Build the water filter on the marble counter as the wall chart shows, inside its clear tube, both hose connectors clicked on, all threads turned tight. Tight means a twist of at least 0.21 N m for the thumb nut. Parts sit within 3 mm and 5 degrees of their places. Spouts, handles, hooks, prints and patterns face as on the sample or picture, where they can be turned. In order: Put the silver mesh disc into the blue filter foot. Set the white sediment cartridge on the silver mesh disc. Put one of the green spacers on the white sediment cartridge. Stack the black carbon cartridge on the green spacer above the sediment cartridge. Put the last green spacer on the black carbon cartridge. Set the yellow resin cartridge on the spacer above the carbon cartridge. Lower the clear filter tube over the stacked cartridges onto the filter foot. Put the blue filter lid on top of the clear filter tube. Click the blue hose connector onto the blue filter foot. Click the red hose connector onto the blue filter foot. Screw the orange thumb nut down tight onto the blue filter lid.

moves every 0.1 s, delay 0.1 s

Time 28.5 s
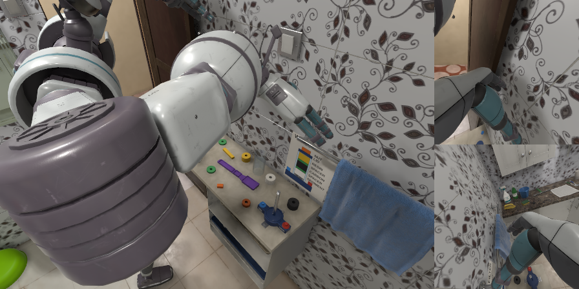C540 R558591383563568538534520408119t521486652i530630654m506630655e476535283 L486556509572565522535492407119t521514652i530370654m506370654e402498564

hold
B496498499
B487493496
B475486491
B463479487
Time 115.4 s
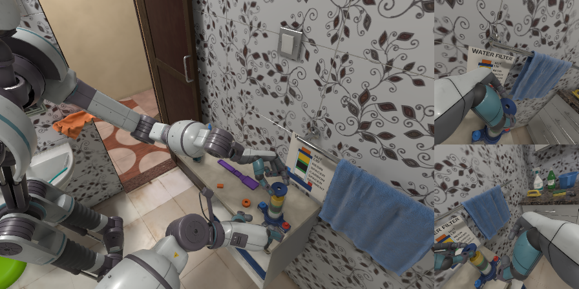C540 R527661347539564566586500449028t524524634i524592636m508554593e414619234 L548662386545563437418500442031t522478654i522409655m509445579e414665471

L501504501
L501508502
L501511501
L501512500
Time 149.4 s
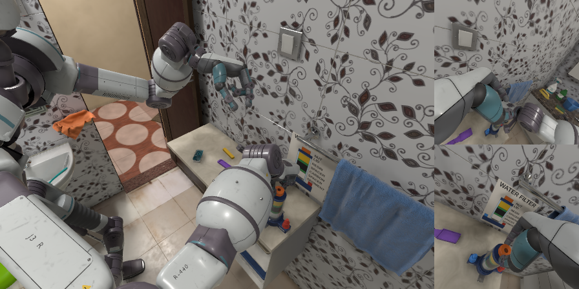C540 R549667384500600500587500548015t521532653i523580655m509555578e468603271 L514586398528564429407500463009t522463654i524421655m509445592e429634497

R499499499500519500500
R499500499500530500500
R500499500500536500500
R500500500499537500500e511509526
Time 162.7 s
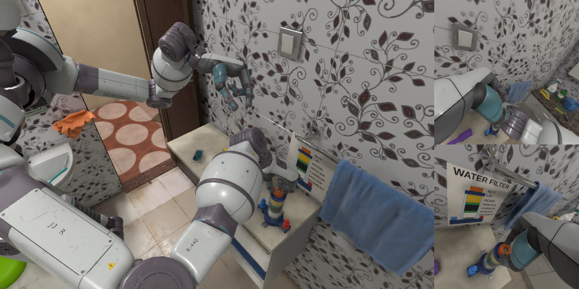C540 R549668383500600501596500471013t522534653i523581655m509554584e475608287 L514586398528564429407500463009t522463654i524421655m509445592e429634497

R500499499499536500500e511509537
R500499499499534500500
R500499499498526500500t503531490m500501498
R500499499498512501500
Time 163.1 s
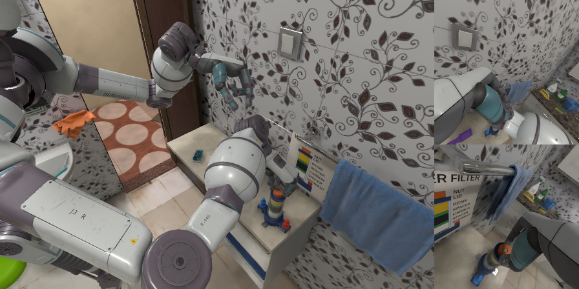C540 R549668383501600501569500427014t521533653i523581655m509554581e479613300 L514586398528564429407500463009t522463654i524421655m509445592e429633497

R500499499499503500500
hold
hold
R500500499499497500500t503518495i503483495
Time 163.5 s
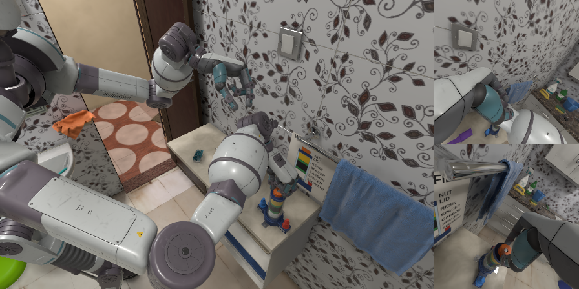C540 R549668383500600500564500423014t520533653i523581655m509555579e479613301 L514586398528564429407500463009t522463654i524421655m509445592e429634497

R500500499499494500500t500502500i500498500
R500499498500493500500t500499500i500501500
R500500499500493501500
R500500499500493501500t499500500i500501500
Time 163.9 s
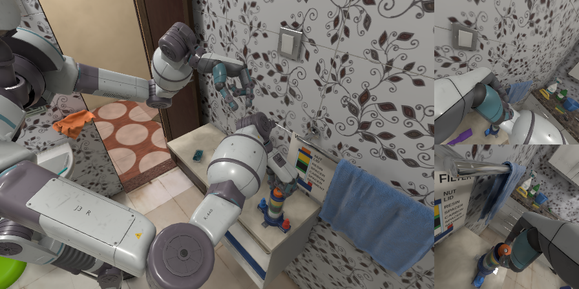C540 R549668383500600500569500428018t521530653i523582655m509555579e479612299 L514586398528564429407500463009t522463654i524421655m509445592e429634497

R500500500500491500500i500501500e499494490
R500500500500477500500t498497499i499504499
R500500500500461500500t500495499i499506499m500499506
R499500499500453500500i499506500m500500507e486485454
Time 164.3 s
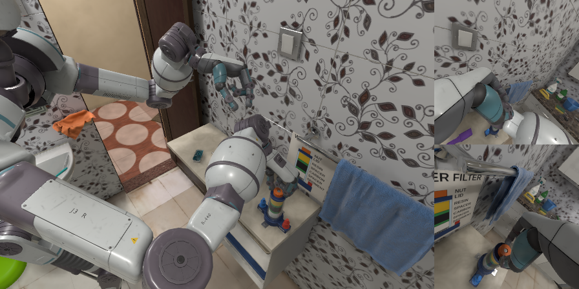C540 R549668383500600499586500449020t520529653i523585654m509555579e476609290 L514586398528564428407500463009t522463654i524421655m509445592e429634497

R499500499501452500500t501498500m500500507
R500499500502452500500m500500507e484484460
R500500501502452500500t501501501m500499506
R500499501502456500500m500500503
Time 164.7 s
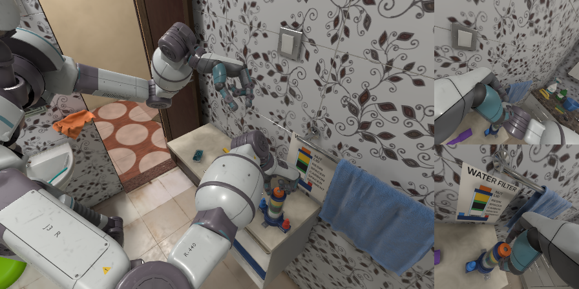C540 R549668383500600498599501517026t520526653i522590655m509554589e470602274 L514586398528564429407500463009t522463654i524421655m509445592e429633497

R499501500501461500500m500500503e494484483
R500499500502470500500t500503500i500497500
Rt500506500i500495500
hold
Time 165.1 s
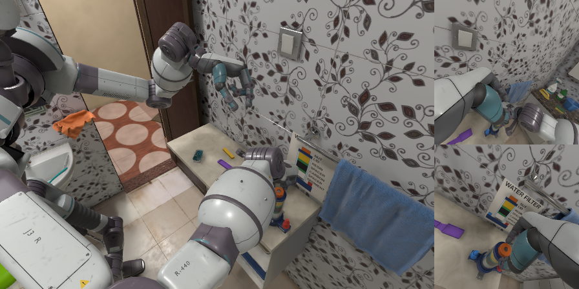C540 R549668383500600499578500562023t521527654i522588655m509554593e468598270 L514586398528564429407500463009t522463654i524421655m509445592e429633497

R500499500501501500500t500505500i500495500e501497500
R500499500500504500500t500505500i501495500
R500500500500507500500t500501500i500499500
R500500500500511500500t501510497i502490497m500500498
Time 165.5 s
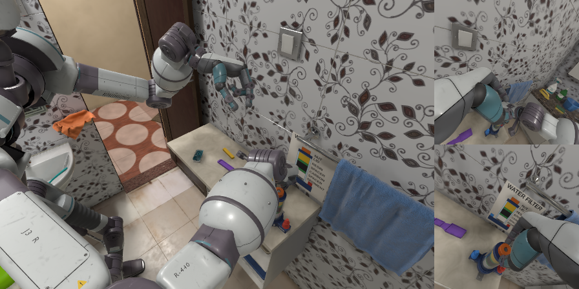C540 R549668383500600500581500558016t521532654i523584655m509554593e469597270 L514586398528564429407500463009t522463654i524421655m509445592e429633497

R500500500500516500500t502522493i503478493m500499496
R500500500500521500500t504531489i505469489
R500499500500527500500m500500496e505506511
R500499500500532500500m500500496
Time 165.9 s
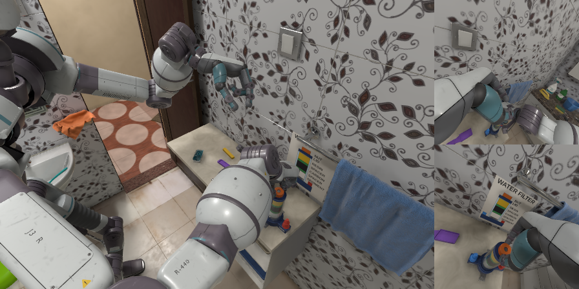C540 R549668383500600500593500536013t521535653i523583654m509553589e470600273 L514586398528564429407500463009t522463654i524421655m509445592e429633497

R501499500499535500500m500500496
R501499500499537500500m500500496e513509528
R501499500499537499500
R501499499499537500500t506530490m500500496
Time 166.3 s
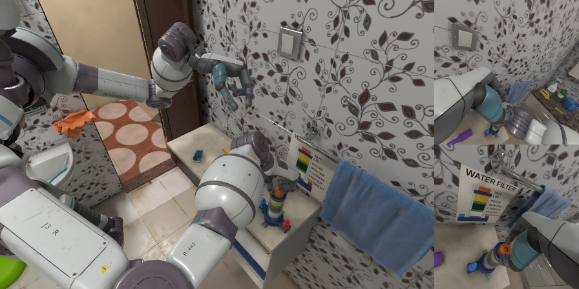C540 R549668383500600501599500484013t519534653i523582654m509554584e474605283 L514586398528564429407500463009t522463654i524421655m509445592e429634497

R500499499499538500500e513509537
R500499499499535500500t510531490m500500497
R500499499498528501500t512532490m500501498
R500499499498519501500
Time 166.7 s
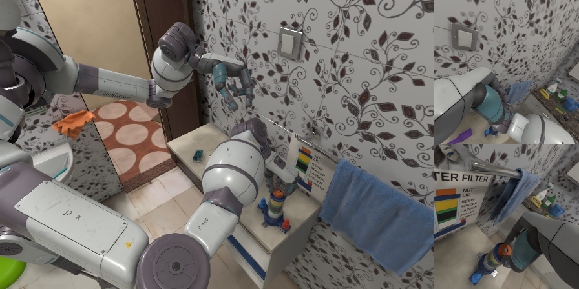C540 R549668383501600501578500437012t514534652i524580654m509554581e479609296 L514586398528564429407500463009t522463654i524421655m509445592e429633497

R499499499499510500500t515531490i504474491m500502498
hold
Rt517532490i503474491
R500499500
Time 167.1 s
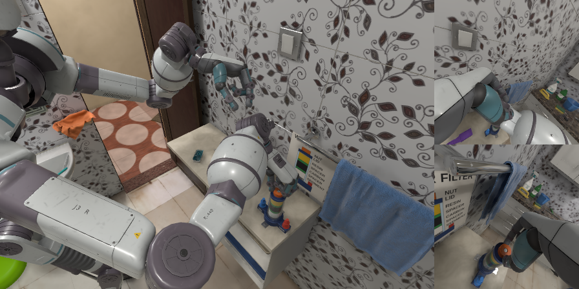C540 R548668383500600500569500428013t514534652i527580654m509556579e479610299 L514586398528564429407500463009t522463654i524421655m509445592e429634497

R500499500499499500500t509518496i500485496
R500499500500497500500t501502500i500498500
R500499500500495500500t499499500i501500500
R500499500500494501500t500499500i500500499
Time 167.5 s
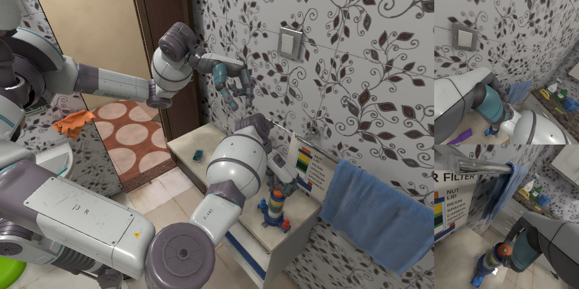C540 R549668383501600500572500431015t513533653i526581655m509556578e479610297 L514586398528564429407500463009t522463654i524421655m509445592e429634497

R500500500500494501500i500501499
R500500500500494500500t501500500e500495494
R500500500500487500500t501497499i500504500
R500500500500472500500t505493500i498508501m500499506
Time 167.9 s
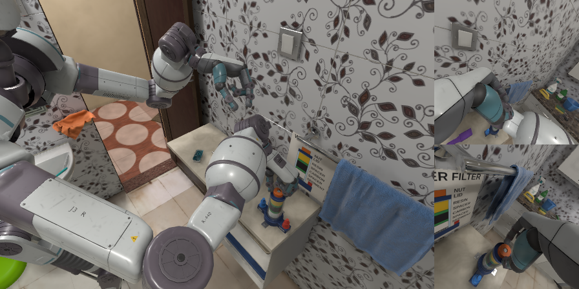C540 R549668383500600499579500439018t513531653i526583654m509556578e479608294 L514587398528564429407500463009t522463654i524421655m509445592e429634497

R500500500501460500500t506494500i496509500m500498509e488487461
R499500499501455500500t505497501i496504500m500499510
R499499499501455500500t503501501m499500507
R500500500501455500500m499500505e485487466
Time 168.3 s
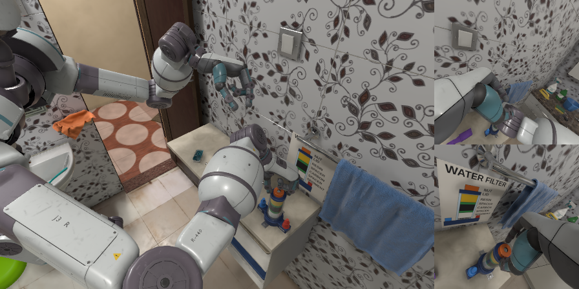C540 R549668383500600498600500493027t519525653i523591654m509554588e473603279 L514586398528564429407500463009t522463654i524421655m509445592e429634497

R500500501501456500500t502501500m500500504
R500500500502459500500e492482479
R500501500502464501500t501502500
R501498499502479500500t500505500i500496500
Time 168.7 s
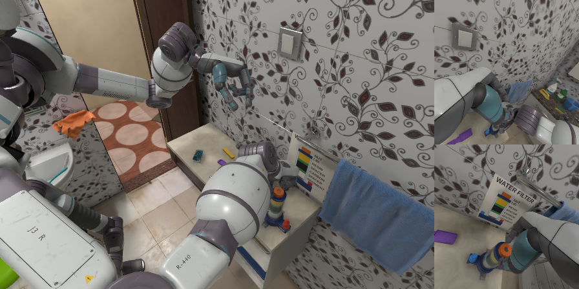C540 R548668383500600498585500553025t521527653i522590654m509554593e469596270 L514587398528564429407500463009t522463654i524421655m509445592e429634497

hold
R500500500501500501500t500504500i500496500
R500500500500503501500t500504500i500496500
R500500500500505500500t500504500
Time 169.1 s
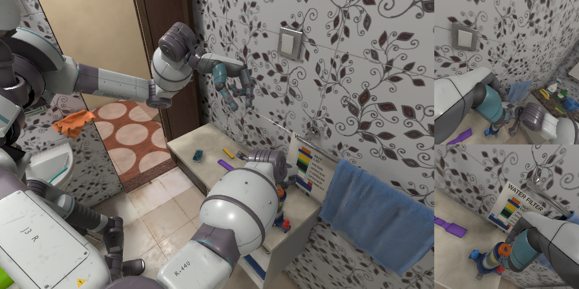C540 R549668383500600500579500562018t521532653i522586654m509554593e469596270 L514586398528564429407500463009t522463654i524421655m509445592e429634497

R500500500500508500500t500499500i500496500e501499501
R500500500500514500500t501509498i501492498m500500499
R500500501500519500500t502521494i503481495m500500496
R500500500500524500500t504531489i505471490
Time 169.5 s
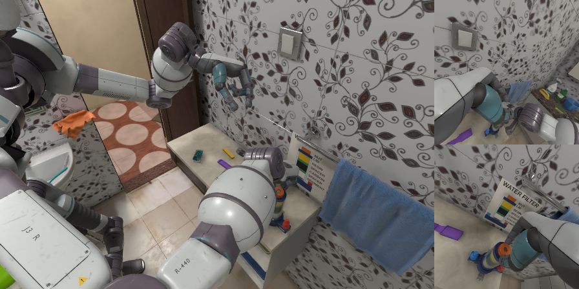C540 R549668383500600500587500548015t521533653i523583654m509554592e470597271 L514586398528564429407500463009t522463654i524421655m509445592e429634497

R500500500500530500500t505530490m500500496e506507513
R501500500500534499500t507530490i504472490m500500496
R501500499499536499500t510530490m500500496
R501500498499537500500t514530490m500500496e513509529
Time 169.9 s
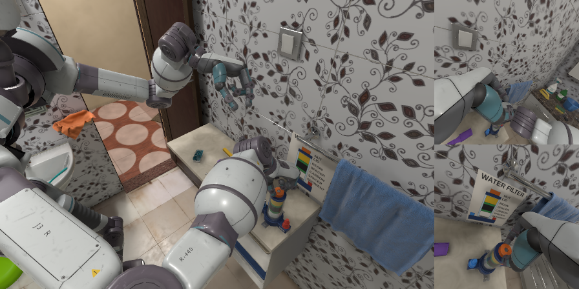C540 R549668384500600501600500506012t513535652i525581654m509554587e473601278 L514586398528564429407500463009t522463654i524421655m509445592e429633497

R501500498499537500500t516530490m500500496
R500499497499533500500
R499499499499525500500t519531490i503475491m500500496e509505525
R500500501499514500500
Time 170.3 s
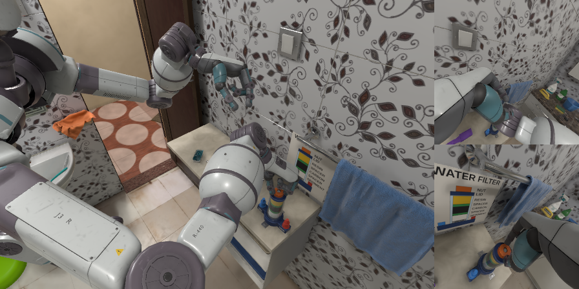C540 R549668382500600501590500457010t512536652i524580654m509554582e477604289 L514586398528564429407500463009t522463654i524421655m509445592e429634497

R500500503499506500500t519531490i503477492m500501497
hold
hold
R501502504501515501500t519530490
